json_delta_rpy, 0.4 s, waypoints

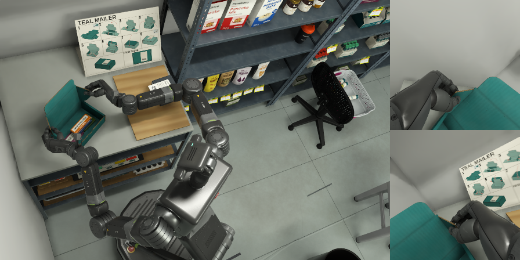R 650 -137 1027, 69 58 -42, 66 -74 6, 0, tips 16 39 124, 21 53 126, 3 50 124, -12 51 121, -27 49 110. L 641 102 1026, 77 -53 -37, -57 -82 0, 0, tips 15 -42 123, 20 -55 126, 4 -54 125, -13 -57 121, -28 -51 109. Base. Camera 29 537 2620, 6 -46 -88, -82 -53 22

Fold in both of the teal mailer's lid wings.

{"right": {"position": {"x": -18.6, "y": 34.3, "z": -7.1}, "rotation": {"roll": -1.4, "pitch": -1.3, "yaw": -7.7}, "thumb": {"thumb_x": -1.4, "thumb_y": 16.6, "thumb_z": -6.9}, "index": {"index_x": -1.1, "index_y": -13.5, "index_z": -5.5}, "middle": {"middle_x": 1.0, "middle_y": -2.3, "middle_z": -1.1}, "ring": {"ring_x": -0.1, "ring_y": -0.8, "ring_z": 0.1}, "little": {"little_x": -0.1, "little_y": -0.1, "little_z": 0.0}}, "left": {"position": {"x": -16.4, "y": -34.5, "z": -7.6}, "rotation": {"roll": -1.3, "pitch": -1.5, "yaw": 10.5}, "thumb": {"thumb_x": 1.6, "thumb_y": -17.1, "thumb_z": -6.8}, "index": {"index_x": -0.5, "index_y": 11.5, "index_z": -4.5}, "middle": {"middle_x": 0.5, "middle_y": 7.0, "middle_z": -2.8}, "ring": {"ring_x": 0.0, "ring_y": 1.0, "ring_z": -0.8}, "little": {"little_x": 0.0, "little_y": 0.1, "little_z": 0.0}}, "base": {"forward": -0.1, "left": 0.0, "turn_left": 0.0}}
